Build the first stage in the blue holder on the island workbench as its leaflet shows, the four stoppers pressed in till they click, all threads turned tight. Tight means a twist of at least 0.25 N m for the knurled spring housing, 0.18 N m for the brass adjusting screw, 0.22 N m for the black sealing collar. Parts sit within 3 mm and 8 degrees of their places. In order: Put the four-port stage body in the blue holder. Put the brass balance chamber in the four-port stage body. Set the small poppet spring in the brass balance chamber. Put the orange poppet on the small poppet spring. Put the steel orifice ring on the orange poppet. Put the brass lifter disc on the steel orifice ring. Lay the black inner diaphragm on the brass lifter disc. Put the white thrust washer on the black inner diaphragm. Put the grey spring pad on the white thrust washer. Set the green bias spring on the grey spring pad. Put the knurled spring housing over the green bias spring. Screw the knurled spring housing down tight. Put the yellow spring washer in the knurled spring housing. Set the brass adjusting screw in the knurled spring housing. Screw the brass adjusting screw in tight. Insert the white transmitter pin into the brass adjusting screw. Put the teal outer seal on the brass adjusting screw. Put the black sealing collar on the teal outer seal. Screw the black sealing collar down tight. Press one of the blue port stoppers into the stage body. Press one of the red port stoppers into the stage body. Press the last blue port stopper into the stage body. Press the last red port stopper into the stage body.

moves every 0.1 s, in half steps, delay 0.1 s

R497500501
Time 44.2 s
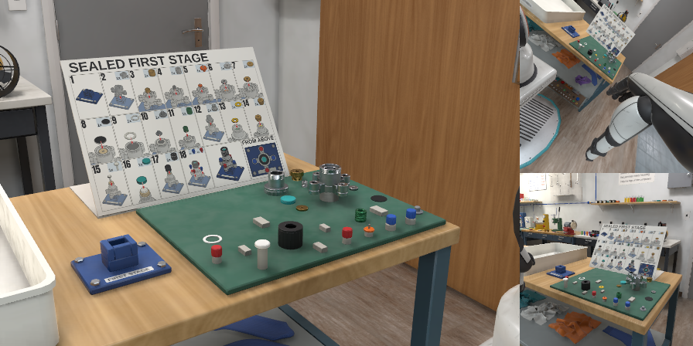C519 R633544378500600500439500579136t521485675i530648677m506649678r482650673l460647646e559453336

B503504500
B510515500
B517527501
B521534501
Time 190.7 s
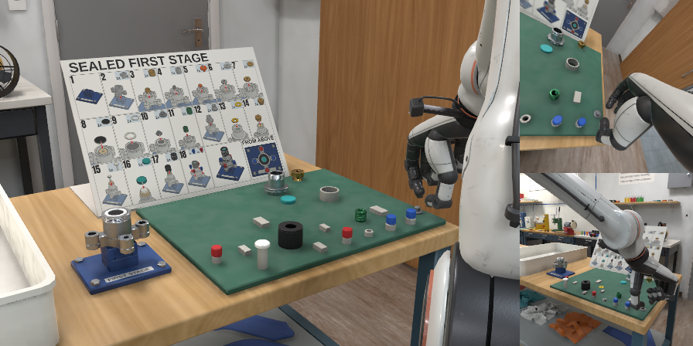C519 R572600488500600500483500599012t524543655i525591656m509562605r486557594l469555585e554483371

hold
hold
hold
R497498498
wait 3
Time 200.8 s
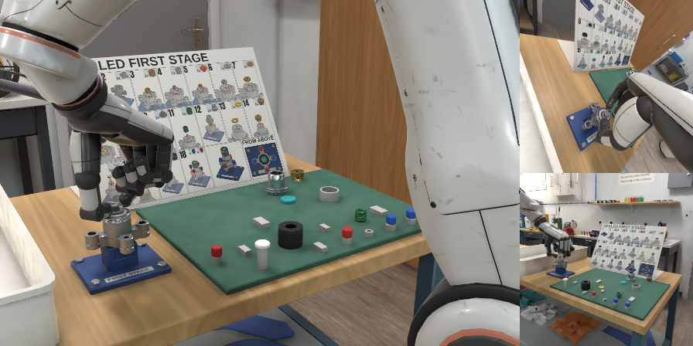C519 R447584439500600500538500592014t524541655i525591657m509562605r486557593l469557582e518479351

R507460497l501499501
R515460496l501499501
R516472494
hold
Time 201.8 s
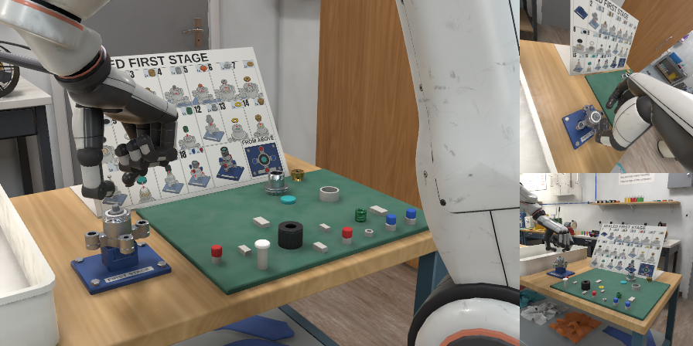C519 R449576438500600500538500592014t525541654i525591657m509562605r486557594l470556584e522477349

R514490504500498500500
R531484511500494500500
R556490524500490500500
R579504534500484500500
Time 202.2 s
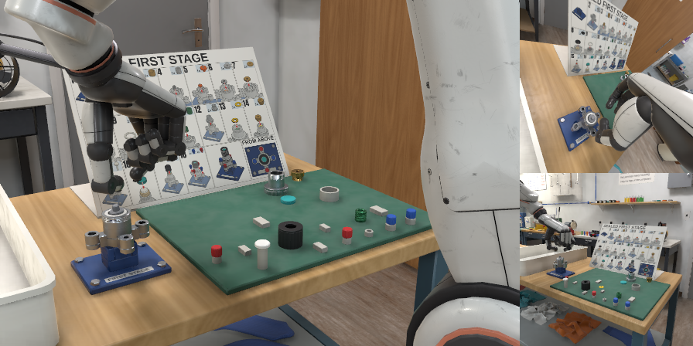C519 R453574440500600500535500593014t525541654i525591657m509562605r486557594l470556584e524477348

R591516537500480500500
R595518538502480501500
R597518539502480501500
R595518538503480499500
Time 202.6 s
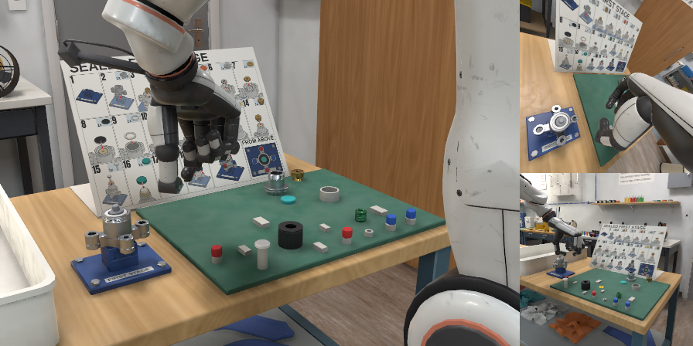C519 R472578448500600499521501598014t525541654i525591657m509562605r486557594l470556584e533475343

R595520538503480499500
R594520539503480499500
R594520539503482499500
R592520538503482499500
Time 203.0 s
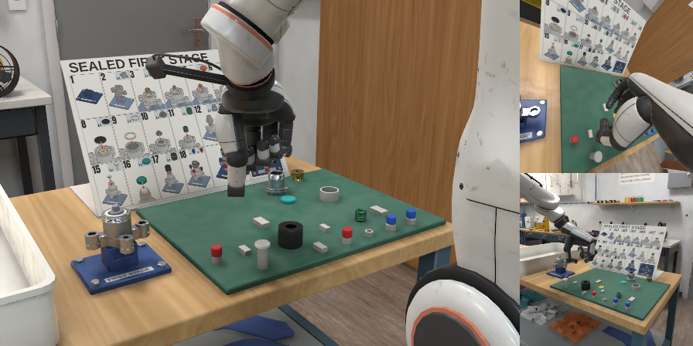C519 R493582457500600499505501600014t525541654i525591657m509562605r486557594l470556584e539474340

R589520536503482499500
R585516535503482499500
R577514533501484498500
R572514529501486498500
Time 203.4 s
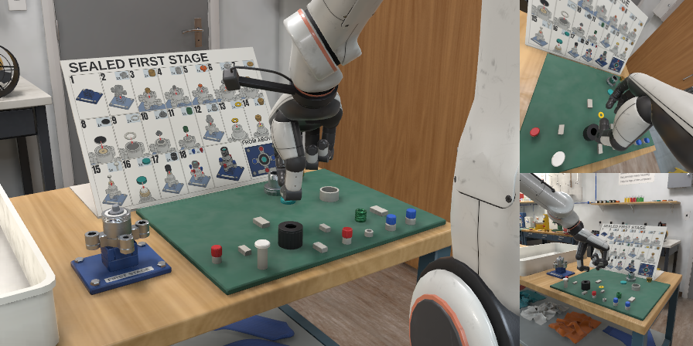C519 R511587464500600499491501600014t525541654i525591657m509562605r486557594l470556584e540474342

R566514527503488499500
R566512527503488499500
R569514527501486498500
R569516527501486498500
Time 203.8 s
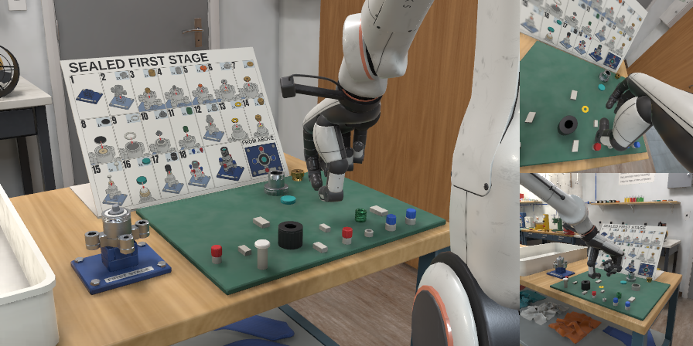C519 R525590471499600499481500598014t525541654i525591657m509562605r486557594l470556584e541475348

R576520530501484498500
R580524532501482498500
R564526526501486498500
R539526517503492499500
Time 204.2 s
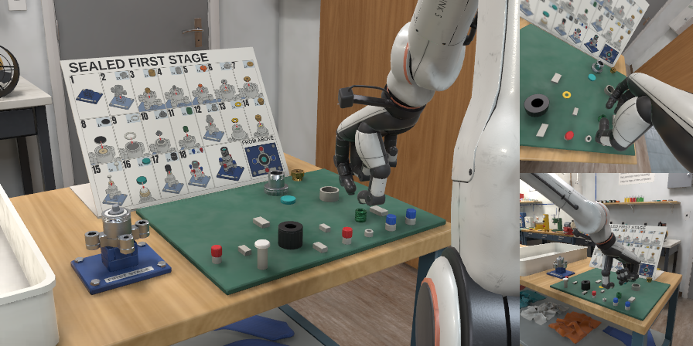C519 R541595478500600499469501595014t525541654i525591657m509562605r486557594l470556584e544477358

R518516505
hold
hold
R497498498500500500500
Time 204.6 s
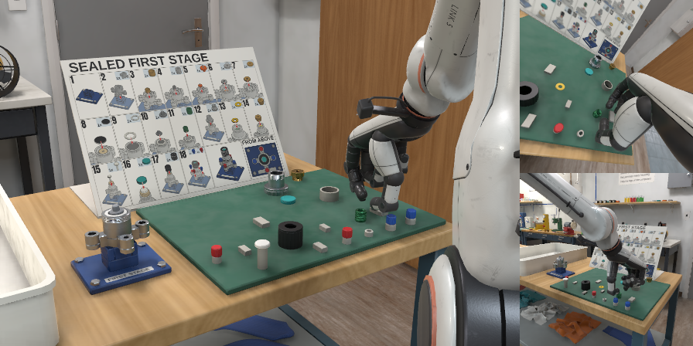C519 R545598479500600500467500594014t525541654i525591657m509562605r486557594l470556584e546479363

R498500499
hold
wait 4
R498498496
hold
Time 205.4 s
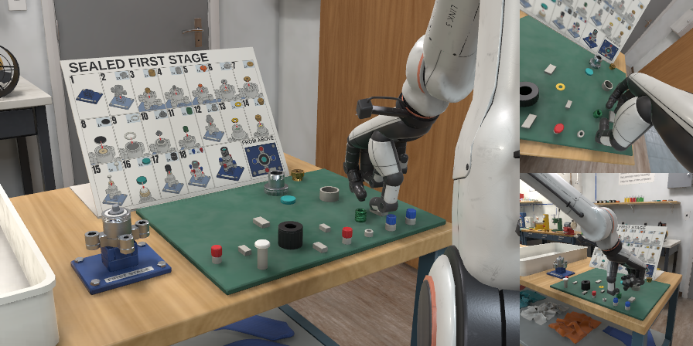C519 R545598479500600500467500594014t525541654i525591657m509562605r486557594l470556584e546479363

hold
hold
R491506496
R483514493
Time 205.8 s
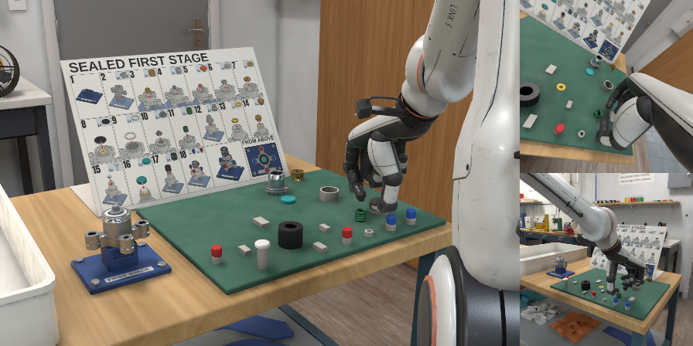C519 R545598479500600500467500594014t525541654i525591657m509562605r486557594l470556584e546478362

R484520494
R492520497
R497518498
R499514497
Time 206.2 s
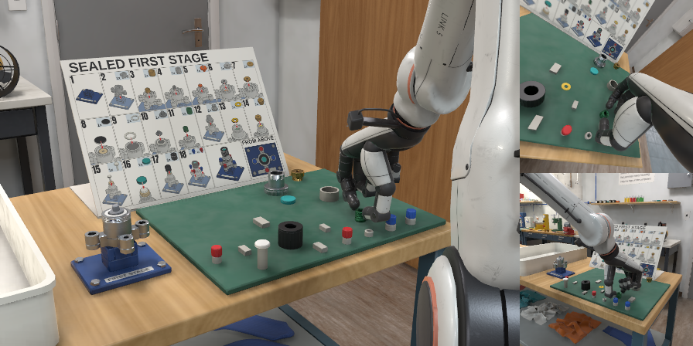C519 R542602478500600500467500594014t525541654i525591657m509562605r486557594l470556584e546479364

R499508497
hold
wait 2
Rt499505500i500495500
hold
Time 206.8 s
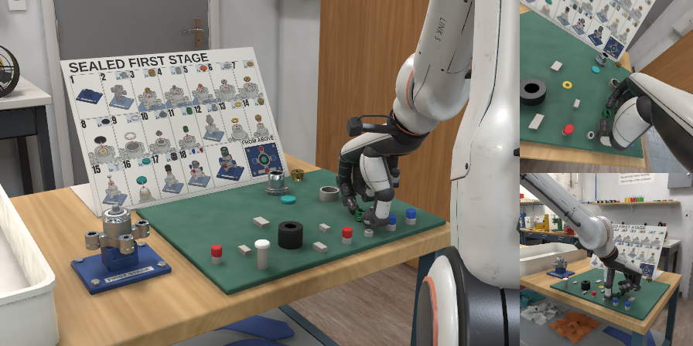C519 R542604478500600500467500594014t525541654i525591657m509562605r486557594l470556584e546479365

Ri501495500
Rt500502500i501494500
Rt500502500
Rt501498500i500499499
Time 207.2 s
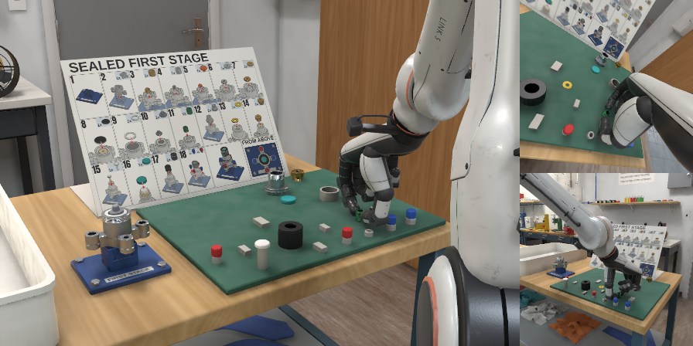C519 R542604478500600500467500594006t524546655i526586657m509562605r486557594l470556584e546479365

Rt501500499i500498498m500500499r500500499
Rt500502499i500497498m500500495r500500496l500500496
Rt500503499l501500496
Rt500504499i501496499m500500495r500500496l501501496
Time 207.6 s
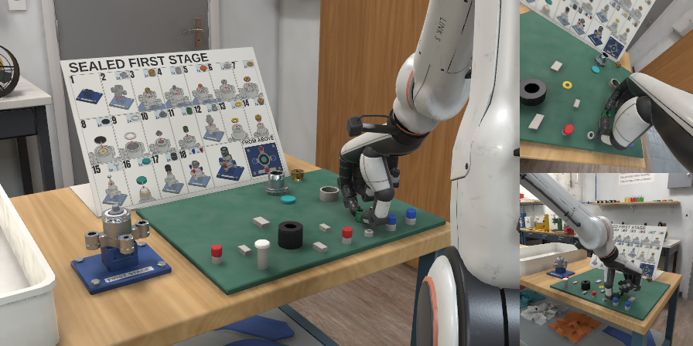C519 R542604478500600500467500594006t525545654i525584656m509562603r486557592l470556583e546479365

Rt500504499m500500496r500500496l501501496
Rt500504499m500500496r500500496
Rm500500496r500501496l500501497
R495492497m500500496r499501496l500501497
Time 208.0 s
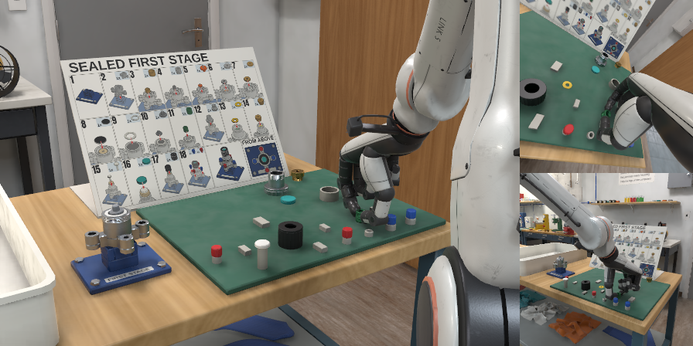C519 R542604478500600500467500594005t524546654i526583657m509562597r486557587l470557578e546479365

R486478493500502500500
R467468485500508500500m500501497r499502498l500501498
R445468475500514500500
R434472470500514500500
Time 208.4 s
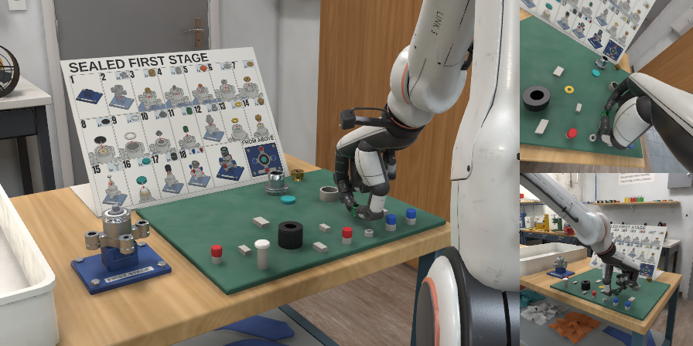C519 R538600476499600500469500595005t524546654i526583657m509563593r486558583l469558575e544478361

R435476471500514500500r500502499
R440480474500514500500
R442482475500512500500
R443484474497512501500
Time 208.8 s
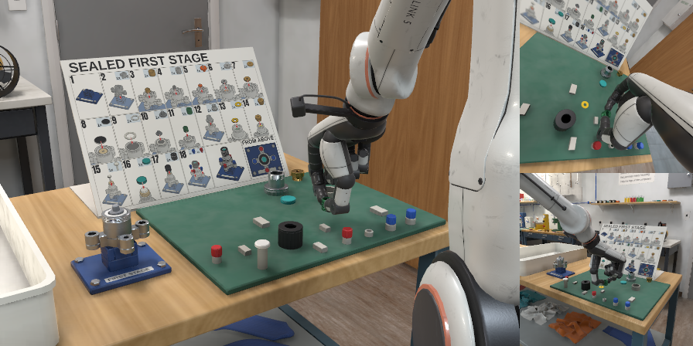C519 R523595470500600501481499598006t524546654i526583657m509563591r486560582l469559574e540475349

R445484475497512501500
R445484475499512502500
R439480473500514500500
R432480469500516500500
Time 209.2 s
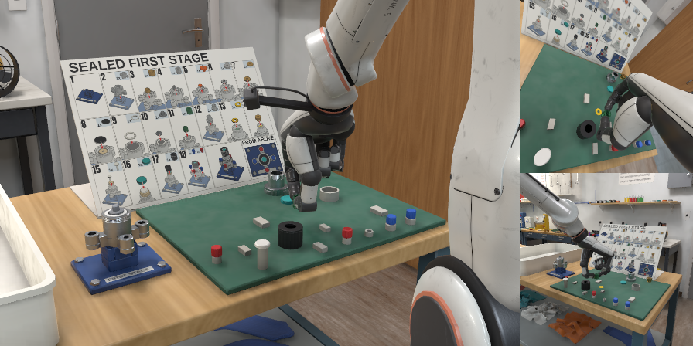C519 R512592465500600500489500599006t524546654i526583657m509563591r486560582l469559574e539475345

R426478467499518502500
R418478464499518502500
R410474461499520502500
R409474460499520502500
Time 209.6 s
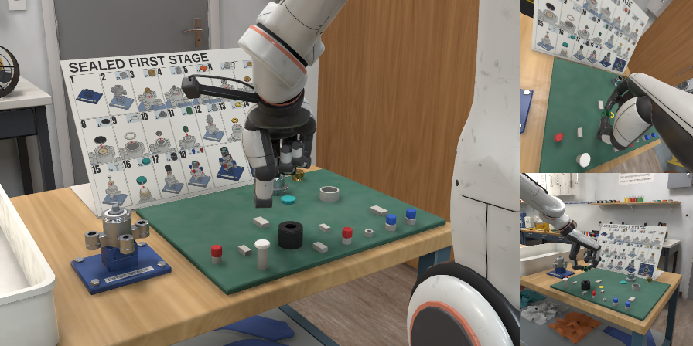C519 R494587457500600501504499600006t524546654i526583657m509563591r486560582l469559574e538474341

R409474460497520501500
R409474460497520501500
R409476460497520501500
R410476461497520501500
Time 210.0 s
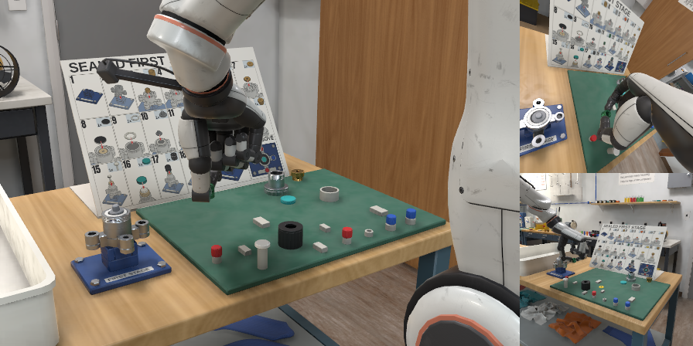C519 R476581450500600501518499598006t524546654i526583657m509563591r486560582l469559574e535474342

R410478461497520501500
R413480461496520502500
R424488466494516501500
R445500475496510499500
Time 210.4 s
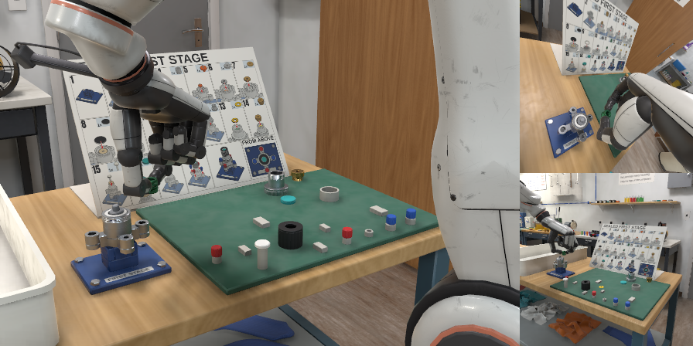C519 R455576440500600502535498594006t524546654i526583657m509563591r486560582l469559574e524477347

R467510485497506501500
hold
R499502497
hold
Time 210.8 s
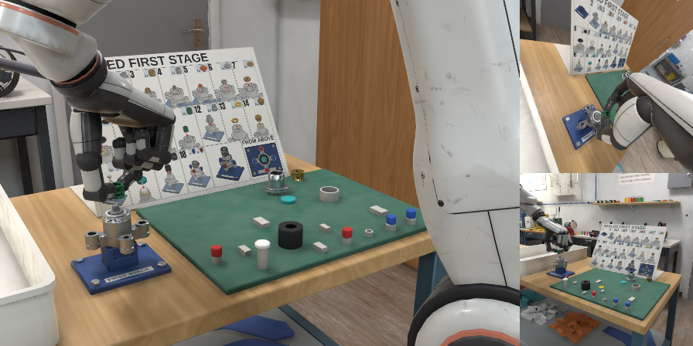C519 R448577438501600501539499592006t524546654i526583657m509563591r486560582l469559574e521478349

hold
hold
Rt501504498i500497499
hold
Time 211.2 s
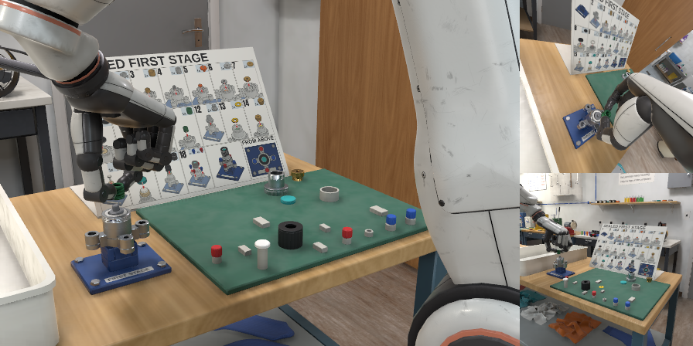C519 R449577437500600500539500592006t524546654i526583657m509563591r486560582l469559574e521477349

hold
hold
hold
R503498502
hold
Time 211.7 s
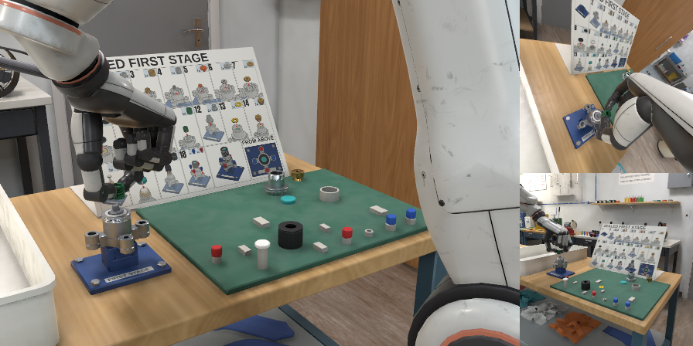C519 R449577438500600500539500592005t524547654i525583657m509563591r486560582l469559574e521478349

hold
hold
R497504505
R492510509
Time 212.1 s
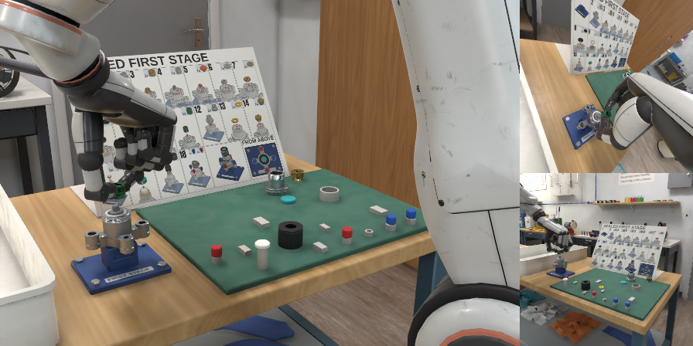C519 R449577438500600500539500592005t524547654i525583657m509563591r486560582l469559574e521478349

R494510506
R499508502
R501508498
R503510499
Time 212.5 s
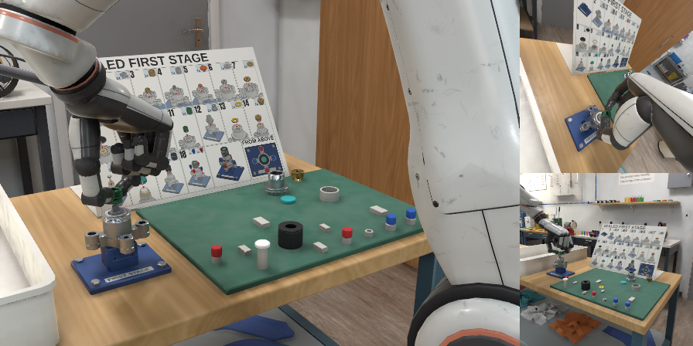C519 R447580439500600500539500592005t524547654i525583657m509563591r486560582l469559574e519478351

R503510499
R503510499
hold
hold
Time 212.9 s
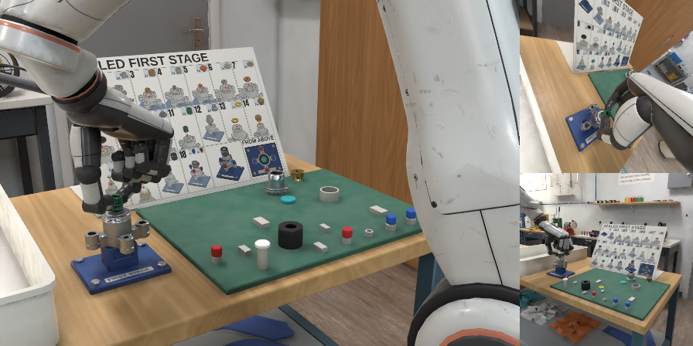C519 R447582439500600500539500592005t525547654i525583657m509563591r486560582l469559574e518479351

hold
Rt500503499
Rt500501500i500498499
Rt500499500i500501500
hold
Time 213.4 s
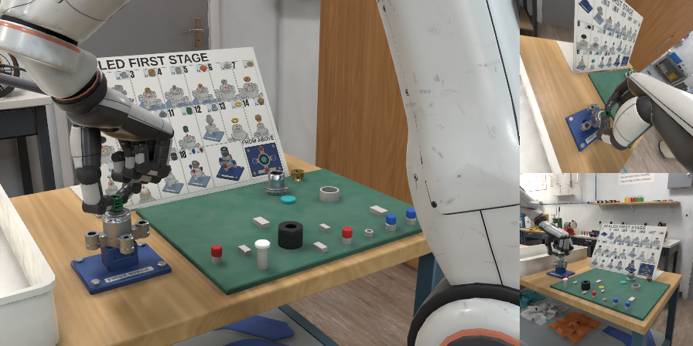C519 R447582439500600500539500592006t524547654i525583657m509563591r486560582l469559574e518479351

Rt500498500i500502500
Rt500498500i500502500
Rt500496500i499504500
Rt500494500i499508499m500499506r500497504l500498505
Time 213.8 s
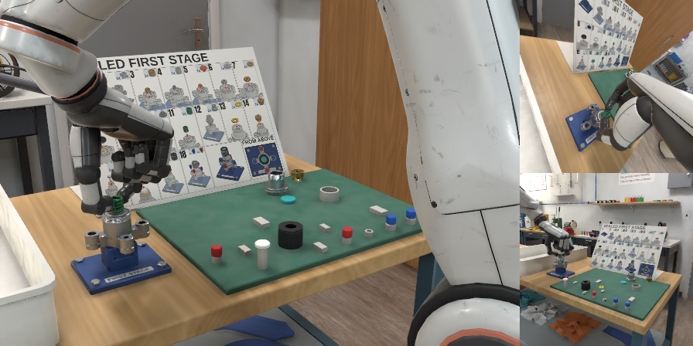C519 R447582439500600500539500592009t524544654i525586657m509563591r486560582l469559574e518479351

Rt500496500m500500508r500497505l500499505
Rm500500509r500499504l500499504
Rm499499508r500500503l500500502
Rr500500503l500500502
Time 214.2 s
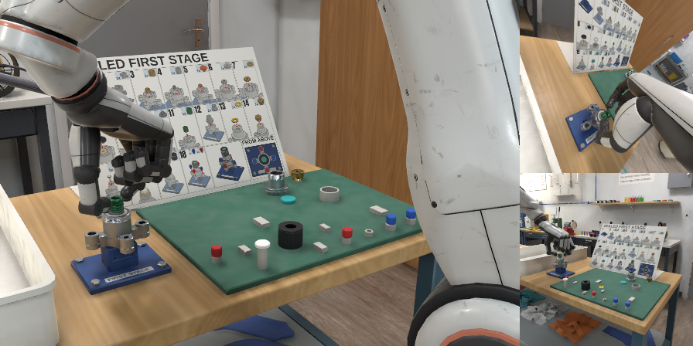C519 R447582439500600500539500592017t524539654i524593656m509563599r486558586l469557579e518479351

Rm500500503l501500502
R503484499r500500503l501500502
R503464499m500500501r500500503l501500502
R507454497r500500503l500500502
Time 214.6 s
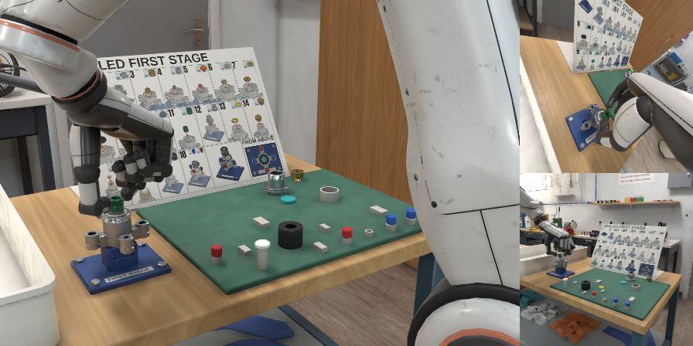C519 R447581439500600500538500592017t524539654i524594656m509562605r486558590l469557581e518478351

R516458494t500500501r500500503l500499502
R516472494
Rl501499501
Rl501499501
